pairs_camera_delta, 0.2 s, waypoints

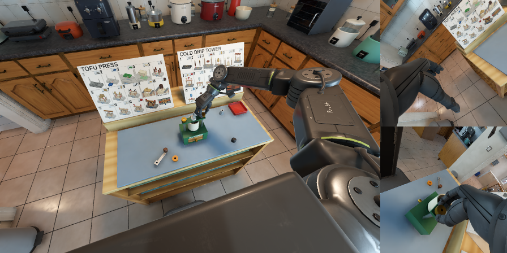R 65 -64 653, 1 58 81, -85 43 -30, 18, tips 12 23 104, 21 53 105, 6 54 105, -9 35 47, -18 35 42. L -546 126 253, 0 58 81, 29 78 -56, 81, tips 13 10 103, 18 -89 104, 3 -89 105, -11 -90 102, -24 -88 86. Base. Head -17 54. Camera 1466, 0 -58 -81

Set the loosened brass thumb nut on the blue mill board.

R: position x=-1 y=+0 z=-2 rotation rx=+0.0 ry=-15.8 rz=-21.3 grip=-15 thumb thumb_x=+3 thumb_y=+14 thumb_z=-4 index index_x=-2 index_y=-9 index_z=-3 middle middle_x=+0 middle_y=-7 middle_z=-3 ring ring_x=+0 ring_y=+0 ring_z=+0 little little_x=+0 little_y=+0 little_z=+0 | L: position x=+0 y=+0 z=+0 rotation rx=+0.1 ry=+0.0 rz=+0.0 | base forward=+0 left=+0 turn_left=+0.0
